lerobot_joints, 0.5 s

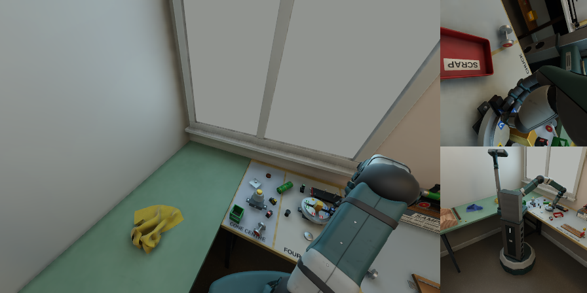R joints 51 45 78 89 142, 376 -372 89, 27 26 -93, -92 35 -17, 10, tips 15 33 124, 23 59 124, 7 57 125. Torso joints 618. Base. Camera 27 171 744, 80 -2 -61, -3 -100 0
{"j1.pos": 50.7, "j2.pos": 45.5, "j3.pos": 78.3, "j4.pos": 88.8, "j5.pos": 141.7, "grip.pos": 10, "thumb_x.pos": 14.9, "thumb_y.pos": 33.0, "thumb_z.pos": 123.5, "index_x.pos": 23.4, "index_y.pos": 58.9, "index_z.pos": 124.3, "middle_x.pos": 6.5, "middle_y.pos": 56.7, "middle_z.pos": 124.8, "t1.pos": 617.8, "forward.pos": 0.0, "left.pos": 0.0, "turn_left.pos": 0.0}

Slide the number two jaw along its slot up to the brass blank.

{"j1.pos": 48.6, "j2.pos": 44.5, "j3.pos": 80.2, "j4.pos": 87.9, "j5.pos": 143.2, "grip.pos": 0, "thumb_x.pos": 16.8, "thumb_y.pos": 47.6, "thumb_z.pos": 119.0, "index_x.pos": 22.6, "index_y.pos": 51.6, "index_z.pos": 121.6, "middle_x.pos": 5.3, "middle_y.pos": 48.5, "middle_z.pos": 120.6, "t1.pos": 617.9, "forward.pos": 0.0, "left.pos": 0.0, "turn_left.pos": 0.0}
